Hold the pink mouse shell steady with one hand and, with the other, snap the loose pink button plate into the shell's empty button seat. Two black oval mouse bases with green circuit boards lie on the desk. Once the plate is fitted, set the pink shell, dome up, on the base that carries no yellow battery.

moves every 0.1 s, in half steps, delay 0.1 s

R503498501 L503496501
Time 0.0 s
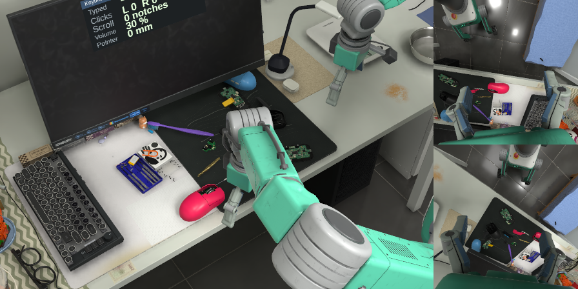C549 R570751511500600500445500417116e643663539 L513760438500600500445500417116e534678360

B502503500
B507511500
B513522500
B520533500
B525543500
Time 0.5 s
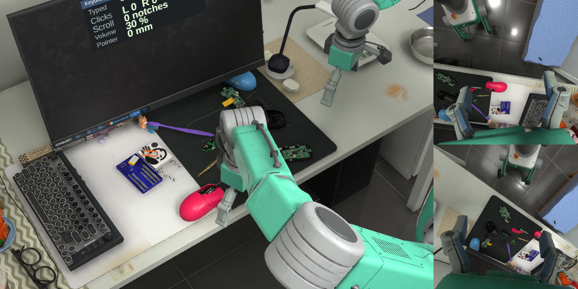C549 R565751510500600500445500417116e638663537 L508759436500600499445499417116e530678358

B530550500
B533555500
B535556500
B535557500
B534554500
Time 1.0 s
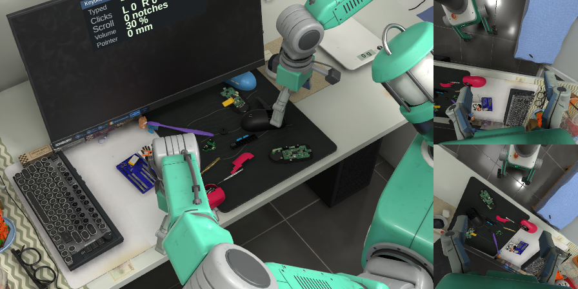C549 R535751494501600500445501416116e611663524 L478760421500600500445500417116e503679344

B531550500
B527543500
B521535500
B515525500
B509514500
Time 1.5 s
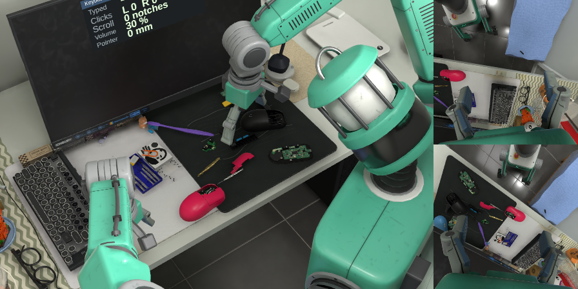C549 R511751483501600501445501417116e586663513 L453760409501600500445501417116e477678333

hold
hold
hold
hold
hold
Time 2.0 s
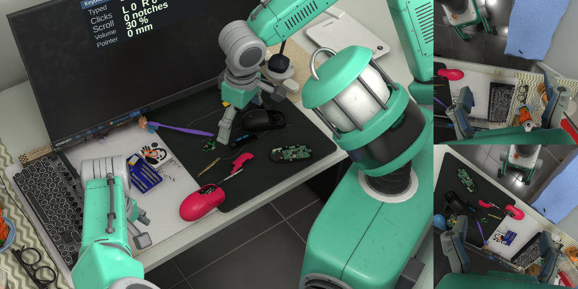C549 R510751484500600500445500417116e583663512 L453759410500600500445500417116e473678333

hold
hold
hold
hold
hold
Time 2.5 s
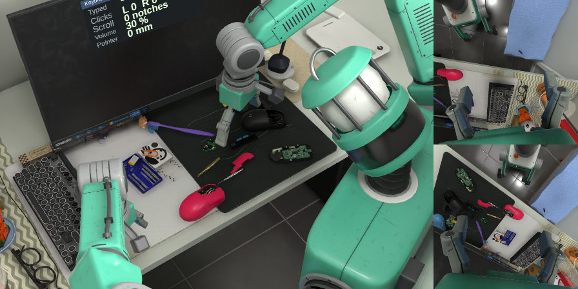C549 R509751482501600500445501416116e582663510 L451760409500600500445500417116e473679331

R504506507501494497460 L506504510503508501464
R505514511500488493460 L510510520507516500500
R505522516500482488460 L513520532512526500500
R505528520500478486500 L514524538514530500500
R508534524500476486460 L518526541515534502500
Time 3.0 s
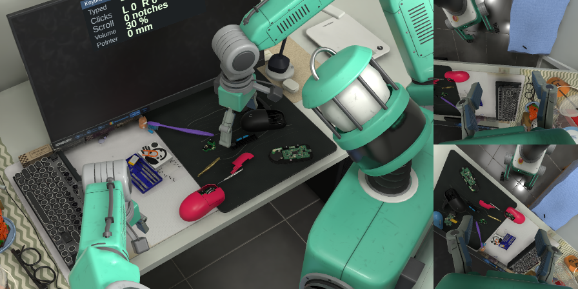C549 R510755485507600501453504412094e579665512 L453763414501600506434505425080e471680332

R509534525500474486460 L519526542517536501500
R509534525499474484461 L519526542517536501500
R507536526501474483500 L517528543517534501500e470534512
R507536526501474483500 L517528543517534501500e470536512
R508534524502474485500 L518528541517536501500
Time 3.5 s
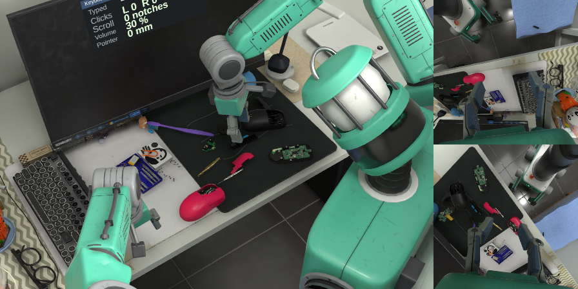C549 R511765491520598504476509403038e571672517 L457771425503598519414513450080e465686336

R508534524502472485500 L518526541517536501500
R509534525501472483500e465536512 L519526542517536501500
R507536526501474483500e466538514 L519526542517534501500
R507536526499474484500 L517528543517534501500
R508536524500474486500 L519526542517534501500
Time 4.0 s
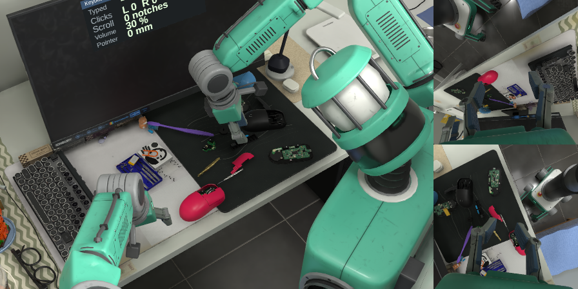C549 R512774498533594512501512401037e563680519 L461779436510594531403517482080e459694340

R508534524502472485500 L518526541517536501500
R506534525502472485500 L519526542517536501500
R507534526501474483500 L519528542516534499500
R507536526501474483500 L519528542516534499500
R507534526499474484500 L518528541517536501500e476560526
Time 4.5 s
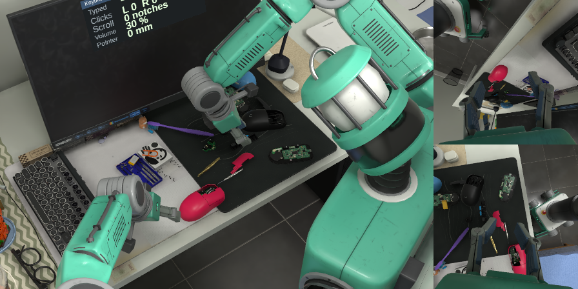C549 R513784504543588521526510404037e556687520 L465786447521589539403517515080e453704346

R507534526499472484500 L518528541517536501500e478562525
R507534526502472485500 L518528541517534501500e480562529
R506534525502472485500 L519530538517534501500
R506536525502474485500e474540500 L518534536517534501500
R507542526501474483500 L516538533517534501500
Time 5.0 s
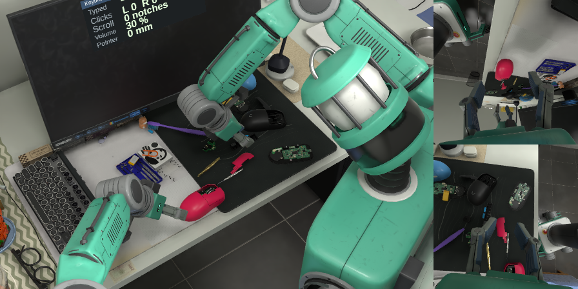C549 R513793511549581533550505414037e549695519 L468795457534584543412511547080e448718353

R507548526500474486500 L516540533517534501500
R504556518501480490500 L515540528515534502500
R505562508501488494500 L513538525514532500500
R504552502 L510530520512524500500
R501536502e486536504 L508520514510516501500
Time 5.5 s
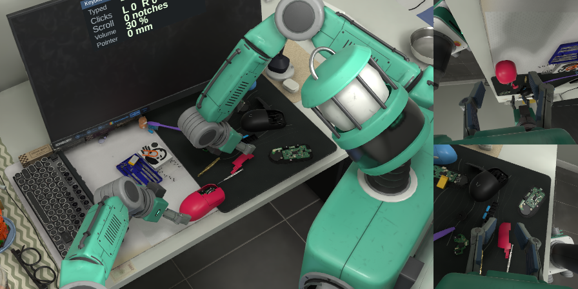C549 R514808515551575542564500423037e543706518 L471806465546578542430503572080e446734361

R503516501e494522506 L507508507506508501500
hold
hold
hold
hold
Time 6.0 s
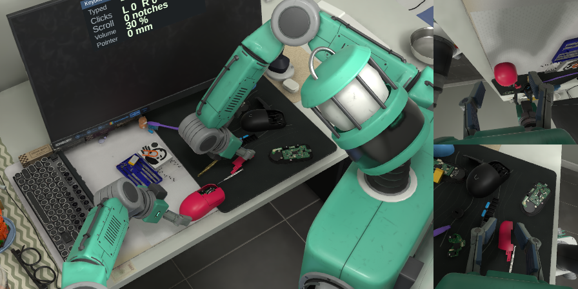C549 R514812515550575542564500423037e541710518 L472808466548577542434500575080e446738363

hold
R504496500 L503494498
hold
L503494501
R503496501
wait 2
